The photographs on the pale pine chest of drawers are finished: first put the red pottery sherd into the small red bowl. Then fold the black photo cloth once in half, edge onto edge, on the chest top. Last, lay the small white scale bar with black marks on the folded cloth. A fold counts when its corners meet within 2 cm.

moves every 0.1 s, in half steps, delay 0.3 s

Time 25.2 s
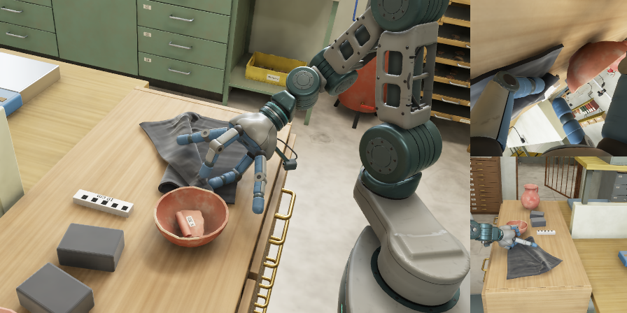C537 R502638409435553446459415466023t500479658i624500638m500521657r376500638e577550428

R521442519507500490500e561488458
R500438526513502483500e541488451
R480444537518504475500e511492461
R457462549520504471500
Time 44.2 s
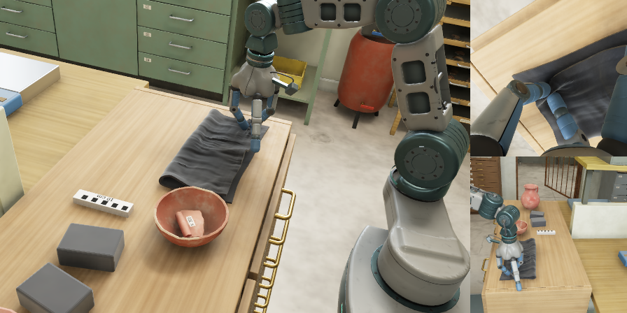C537 R523642468500600500400500494001t500490659i622500640m500510659r377500639e579554429

Ri493500505r507500505
Ri493500505r507500505
Ri493500505r507500505
Ri493500504r507500505
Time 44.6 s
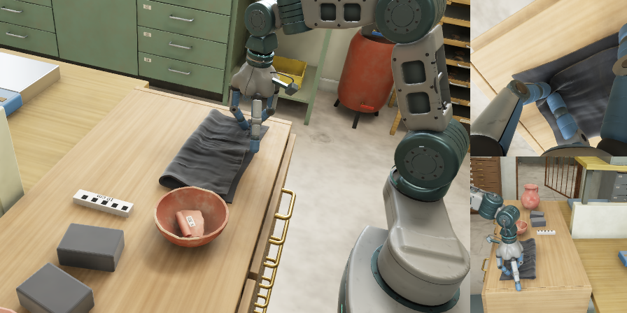C537 R523642468500600500400500494001t500490659i612500647m500510659r387500647e579554429

R500496500i493500504
R502492500r502500501
R504490500i495500503r498500498
R506488500i496500502r497500498
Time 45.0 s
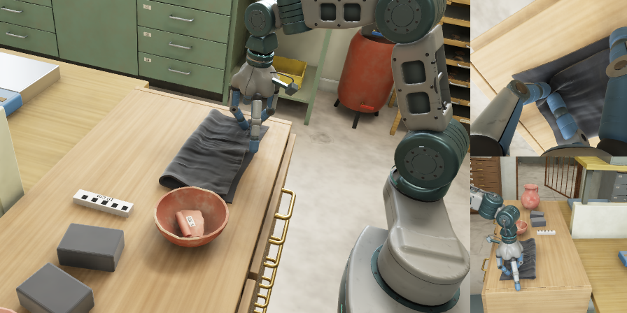C537 R523642468500600500400500494001t500490659i604500653m500510659r394500652e579554429

R508486503r501500500
R508488503r504500502
R510492501i498500501r504500502
R510494501r505500502
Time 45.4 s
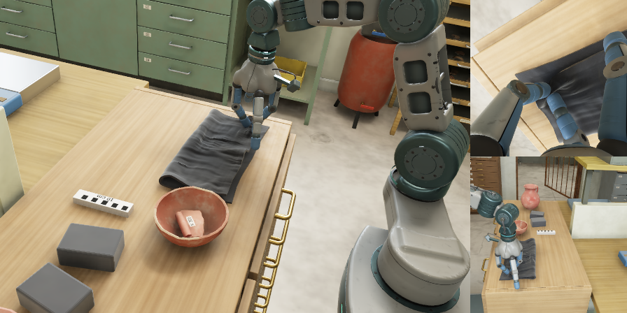C537 R524640468500600500400500494001t500490659i600500655m500510659r393500651e580554429

R508496501r505500502
R506498500r505500502
Rr504500502
hold
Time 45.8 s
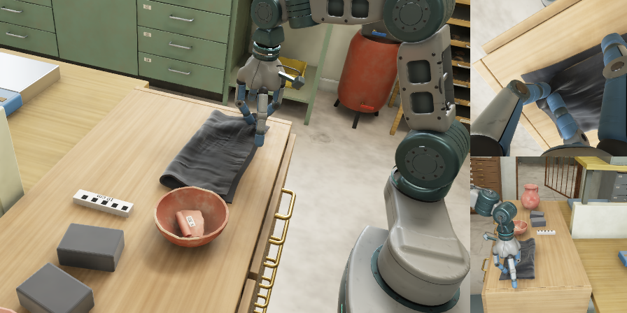C537 R526638468500600500400500494001t500490659i598500656m500510659r398500654e582553428

R500500500
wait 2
R500492498
R498484496
R498478494
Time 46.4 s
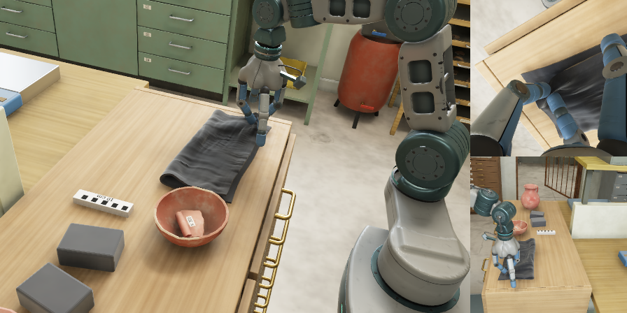C537 R527638468500600500400500494001t500490659i597500656m500510659r403500656e583553428

R498476494
R498474494
R498476494
R498480496
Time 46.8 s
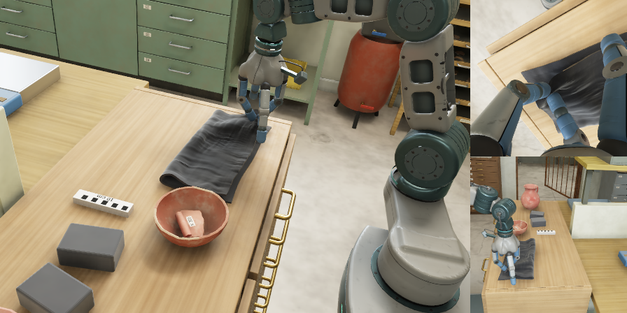C537 R526633467500600500400500494001t500490659i597500656m500510659r403500656e584552427

R498484498
R498492498
hold
hold
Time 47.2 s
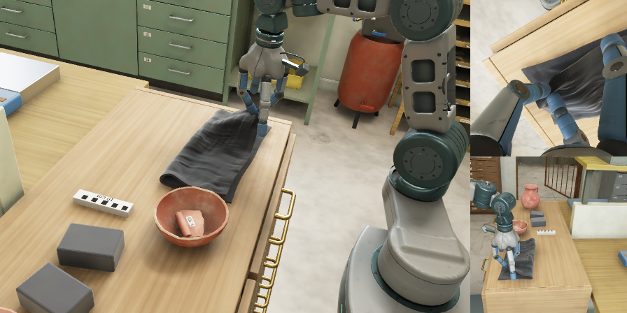C537 R526629466500600500400500494001t500490659i597500656m500510659r403500656e584551426

hold
R502508502
R506516502
R508522503
R508524503
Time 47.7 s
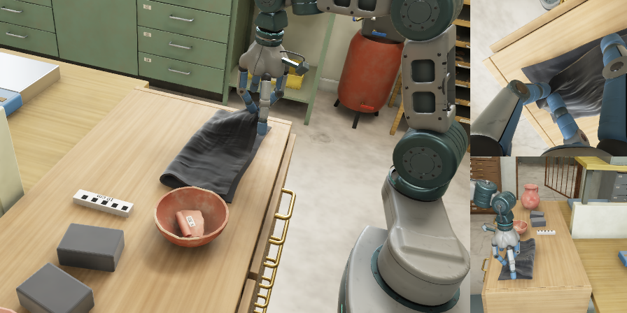C537 R526629466500600500400500494001t500490659i597500656m500510659r403500656e584551426

R506526502
R506526502
R506526504
R506526504
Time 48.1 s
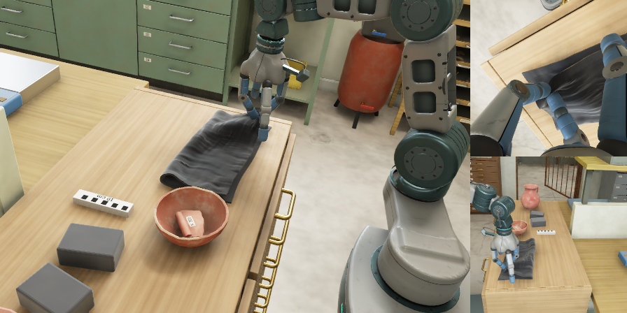C537 R527634467500600500400500494001t500490659i597500656m500510659r403500656e584551426

R504522504
R502514502
R500508500
hold
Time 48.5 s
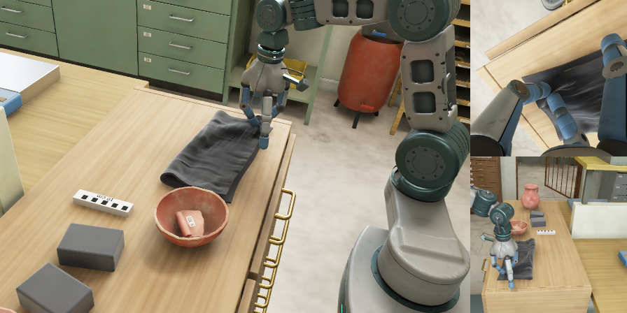C537 R529640468500600500400500494001t500490659i597500656m500510659r403500656e584552427

R500500500
hold
Rt500529480m500459468
Rt500519486i507500496m500471478r493500496
Rt500499495i518500489m500496492r482500490
Rt500485498i518500489m500514498r481500489
Rt500483499i514500491m500518499r486500491
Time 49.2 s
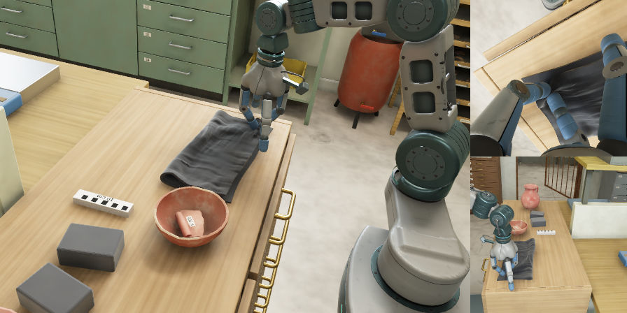C537 R529641468500600500400500494001t500490659i597500656m500510659r403500656e583552428

Rt500483501i513500490m500520501r490500492
Rt500493501i510500492m500510501r492500493
Rt500499501m500502501r493500493
Rr495500496
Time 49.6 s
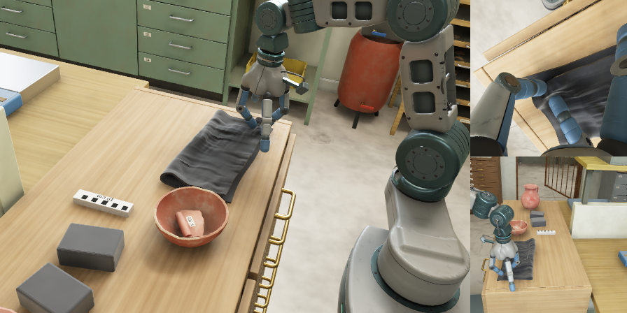C537 R529641468500600500400500494026t500476657i615500645m500522657r384500645e583552428

hold
Rt500501500
hold
hold
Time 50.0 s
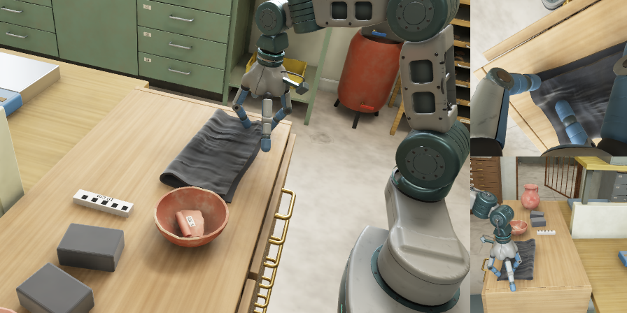C537 R529641468500600500400500494036t500473658i624500639m500527657r377500639e583552428

R500484500
R498464498
R493444491500498500500
R483432485500494500500t500494500m500506500e505498490
R466430466500490500500t500483500m500517500
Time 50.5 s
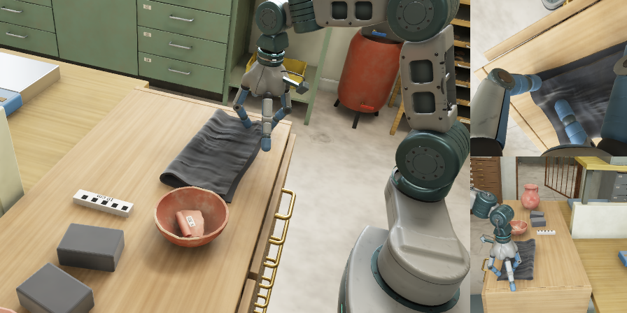C537 R529639468500600500400500494034t500474658i624500638m500526658r376500638e584552427

R447436448500486500500
R430452433500484500500
R425470427500484498500
R430480429500486498500
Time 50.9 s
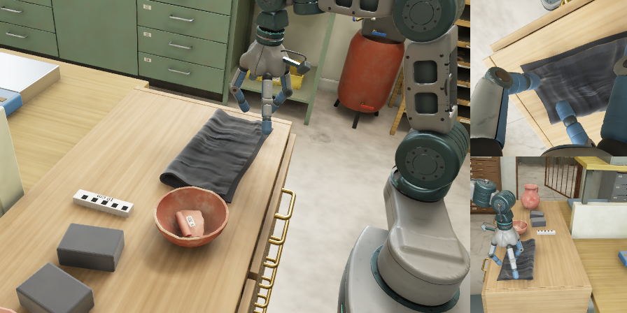C537 R523624462500600500401500488053t500464658i624500638m500535658r376500638e583551424

R436484436500486500500
R451488453500490500500
R468492470498494500500
R485496485
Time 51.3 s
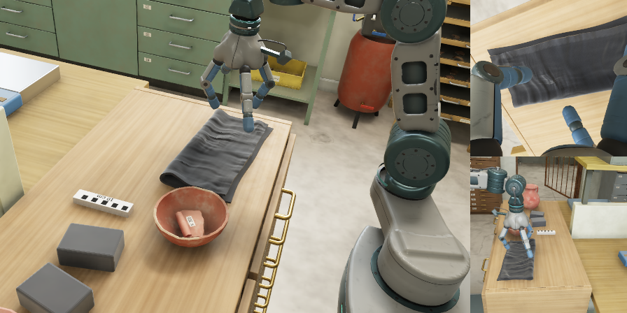C537 R508618447501600500403501477068t500457658i624500638m500543658r376500638e574551420

hold
hold
hold
hold
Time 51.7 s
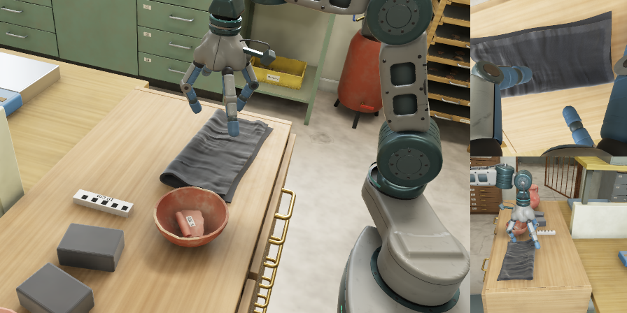C537 R502616442501600500404501473068t500457658i624500638m500543658r376500638e570551419

Rt500493502i496500504m500507502r504500504
Rt500478504i487500510m500524504r514500511
Rt500464503i476500516m500535503r524500516
Rt500459498i474500516m500543498r526500516
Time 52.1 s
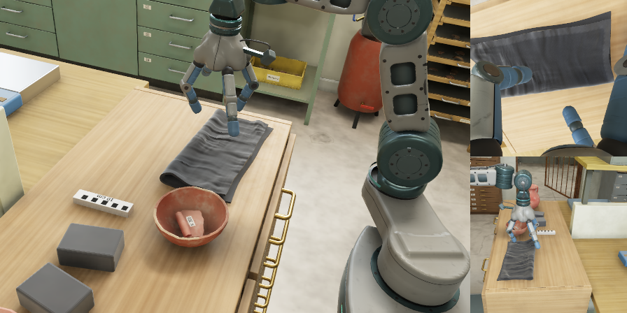C537 R502616442501600500404501473068t500457658i624500638m500543658r376500638e570551420

Rt500471496i480500511m500532496r520500511
Rt500484496m500519496r511500505
Ri495500502
hold
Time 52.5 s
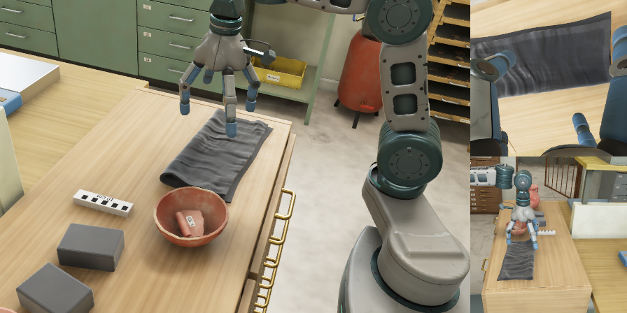C537 R502616442501600500404500473145t500416660i601500654m500581661r399500654e570551420

R498500498t500505500i493500500m500495499r506500500
R491500489500498500500t500512500i488500500m500489500r512500500
R479500481t500512500i489500500m500489500r512500500
R466500468500496500500t500511500i489500500m500489500r511500500
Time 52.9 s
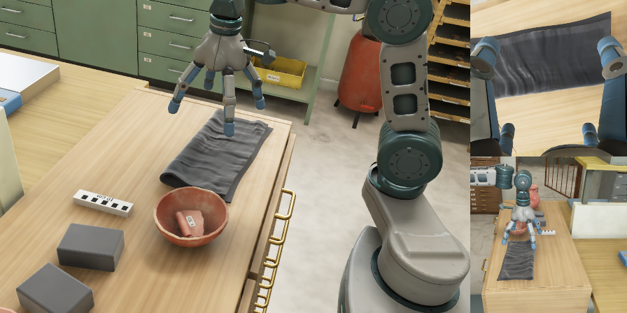C537 R502616441501600500404500473160t500408658i592500658m500592658r407500657e570551420

R457502459500494500500t500511500i489500500m500489500r511500500
R449502449500492500500t500511500i489500500m500490500r511500500
R442502442500492502500t500511500i490500500m500490500r511500500
R438502438500492502500t500511500i489500500m500490500r511500500
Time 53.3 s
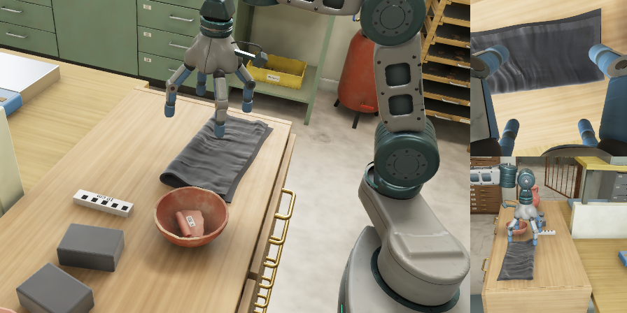C537 R496616435501600500404501471136t500423658i578500658m500578658r422500658e565552418

R438502438500492500500t500511500i489500500m500490500r511500500
R440502440500492500500t500511500i489500500m500490500r511500500e443518480
R440504440500492500500t500511500i489500500m500490500r511500500e443522480
R440506440500490500500t500512500i489500500m500489500r512500500
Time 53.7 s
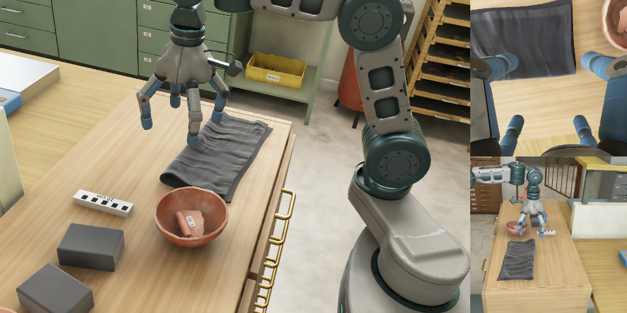C537 R484617424500600500406500465114t500435658i567500658m500568658r433500658e557554415

R438510438500490502500t500512500i489500500m500489500r512500500
R440520440500490502500t500505500i488500500m500488500r512500500
R444530444500490502500t500505500i494500500m500489500r505500500
R449542451500492500500i494500499m500494499r506500499
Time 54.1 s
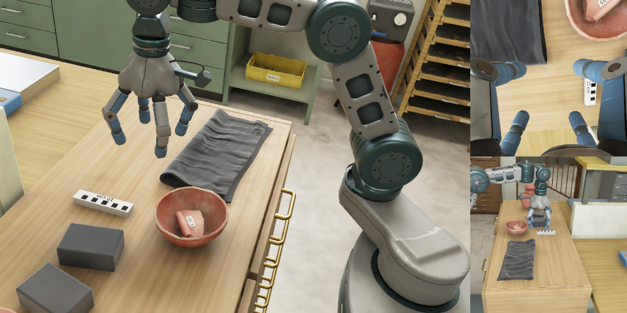C537 R469618409501600500409501458085t500451658i553500658m500555658r447500658e541559408

R455550455500492500500t500502499i497500499m500498499r502500499
R462550463500492502500t500505498i491500498m500494498r508500498
R472546472500494502500t500501500i498500500m500498500r502500500
R481534481
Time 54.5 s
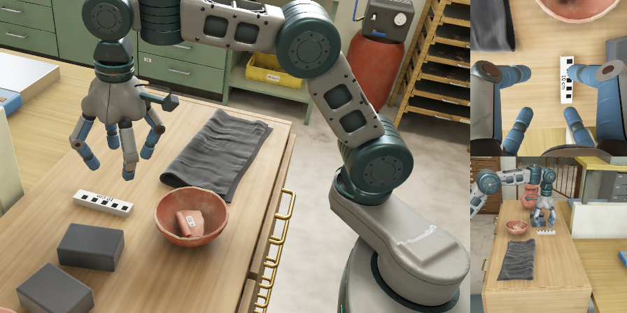C537 R458627398501600500412501452071t500456658i546500657m500546658r455500657e530564402

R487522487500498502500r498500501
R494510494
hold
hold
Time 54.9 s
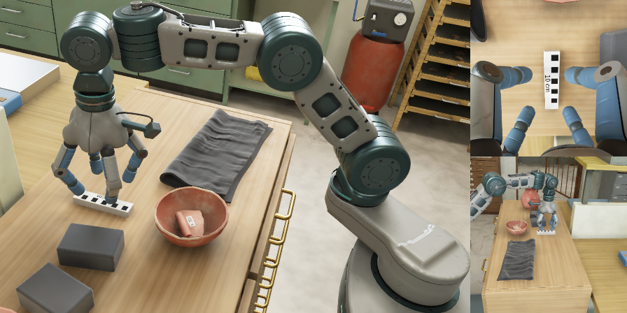C537 R453634393500600500414500450068t500457658i543500657m500544657r457500657e525567400

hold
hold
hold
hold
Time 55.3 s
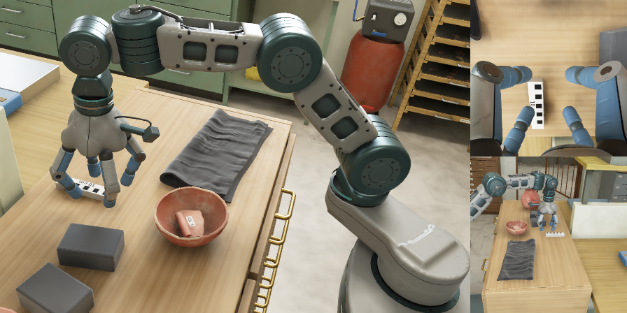C537 R453635393500600500414500450068t500457658i543500657m500544657r457500657e525567400

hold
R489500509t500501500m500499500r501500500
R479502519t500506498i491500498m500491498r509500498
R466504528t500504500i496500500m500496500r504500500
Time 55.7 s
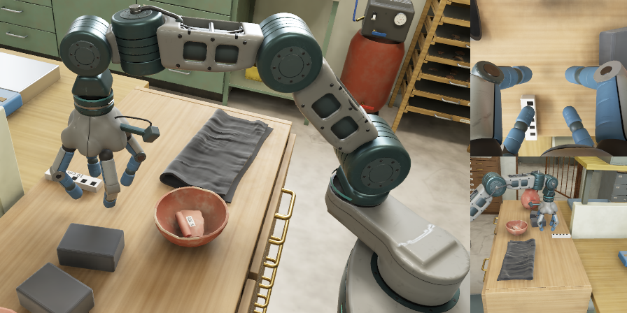C537 R453635393500600500414500450068t500457658i543500657m500544657r457500657e525567400

R458504533t500507498i489500497m500490497r510500497e459532507
R457504537500502500500t500499501i501500501m500501501r499500501
R459504537t500499501
R468502528e468514498
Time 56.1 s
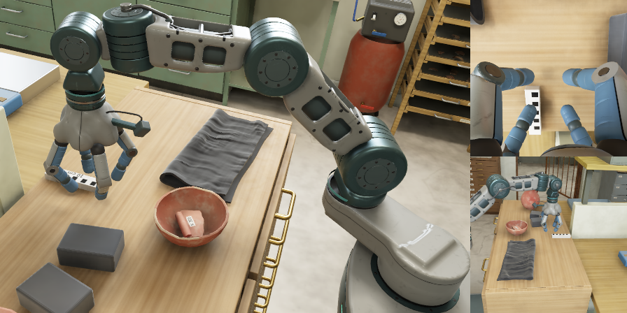C537 R447635398500600500414500450058t500462657i538500657m500538657r462500657e519572401

R479500517e478506495
R490498507e490504495
hold
R500500500
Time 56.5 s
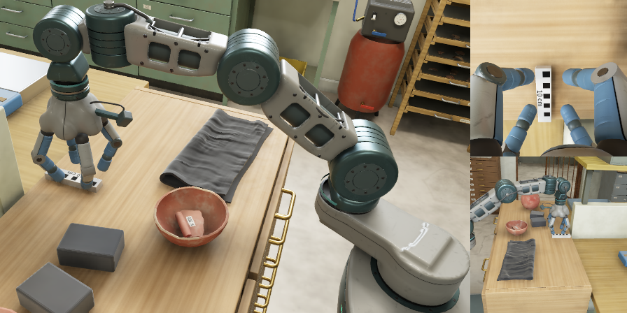C537 R440636404500600500413500450060t500460658i539500657m500539657r461500657e512575401

hold
R500502500
R496510506
R493522512
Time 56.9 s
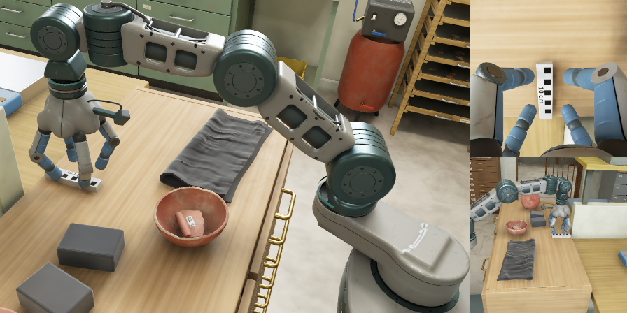C537 R440636405500600500413500450060t500460658i539500657m500539658r461500657e511576401

R495528512500502500500
R497528508
R498524502
R500518500
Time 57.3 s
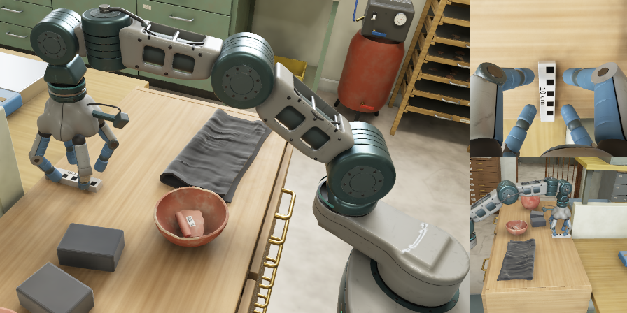C537 R439640406500600500413500451060t500460658i539500657m500539658r461500657e510578402

hold
hold
R500500500
hold
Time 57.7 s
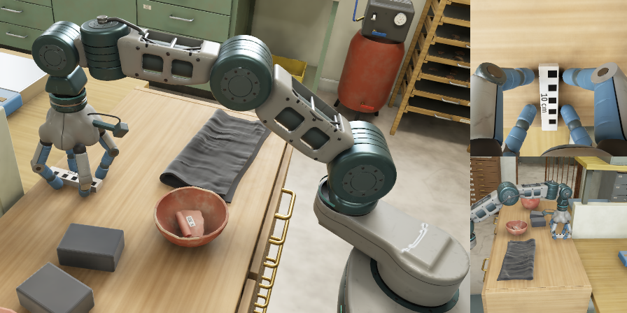C537 R438644407500600500413500451060t500460658i539500658m500539658r461500657e510578402

Rt500506500i495500500m500495500r505500500
hold
Rt500506500i495500500m500495500r505500500
Rt500506500i495500500m500495500r505500500
Rt500506500i495500500m500495500r505500500
Rt500506500i495500500m500495500r505500500
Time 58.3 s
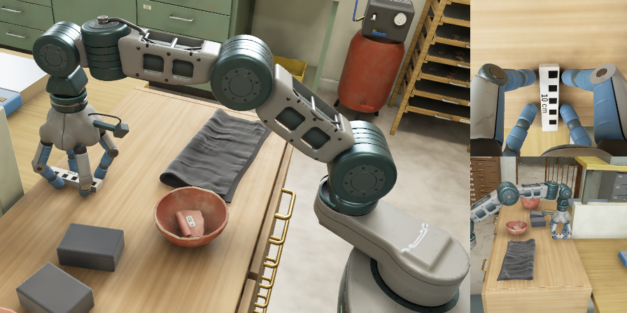C537 R438644407500600500413500451053t500465658i536500658m500537658r464500658e510578402

Rt500506500i495500500m500495500r505500500
Rt500501499i499500500m500495500r505500500
Rm500499500r505500500
Rt500505498i495500498m500496498r503500498
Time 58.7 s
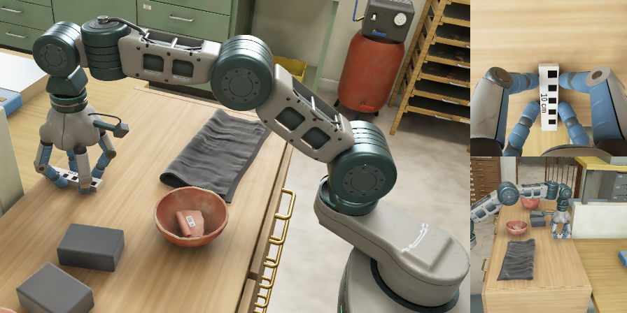C537 R438644407500600500413500451041t500471658i531500658m500531658r469500657e510578402

Rt500510497i489500496m500490496r508500496
Rt500513496i483500494m500484494r514500494
Ri483500493m500483493r515500493
Rr514500494
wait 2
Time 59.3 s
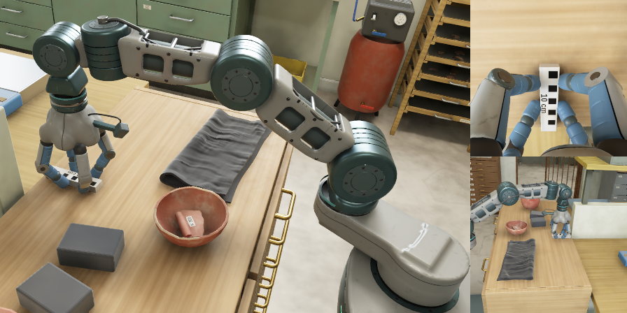C537 R438644407500600500413500451036t500474657i529500657m500529657r473500657e510578402

R500484500500506500500
R504468500500512500500
R508450503500518500500
R516442505500522500500e512468497
R531444514500528500500
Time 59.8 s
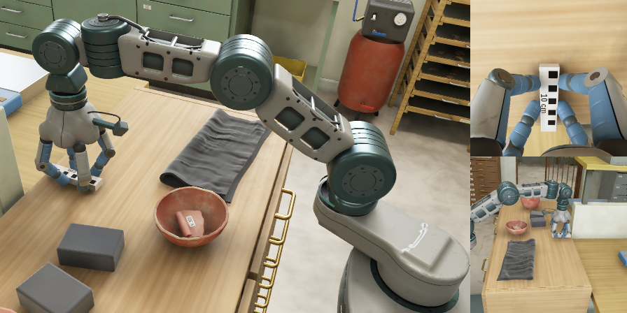C537 R439641407500600500411500455035t500474658i529500657m500528657r473500657e511577402

R548454525500532500500
R556472532500534500500
R558488534500534498500
R568496538500536498500
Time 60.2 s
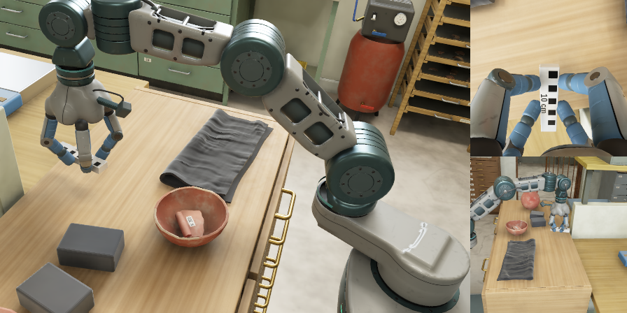C537 R444630409500600500404500471035t500474658i529500657m500528657r473500657e514571402

R579498545500536500500
R585498550500536500500
R583498547500536498500
R583500547500536498500
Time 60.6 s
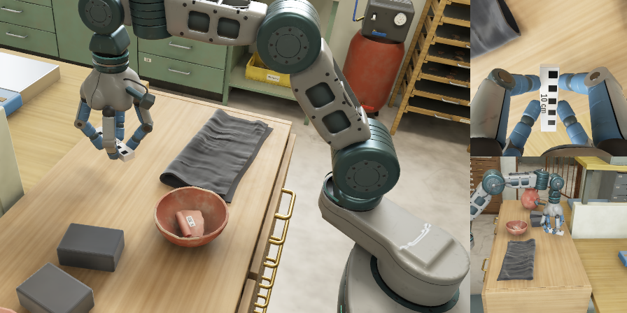C537 R460628418500600500400500500035t500474658i529500657m500528657r473500657e531560408

R583500549500536500500e574478527
R585498550500536500500
R583498549498534498500
R581500547498534498500m501485493
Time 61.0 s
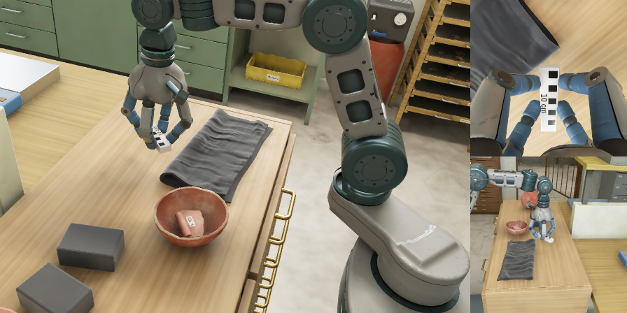C537 R478628429500600501404500527035t500474658i529500657m500528657r473500657e548554413

R583500549500536500500m501485493
R585498550500536500500m501485494
R583498547500536498500m501485494
R581500547500536498500m501485494
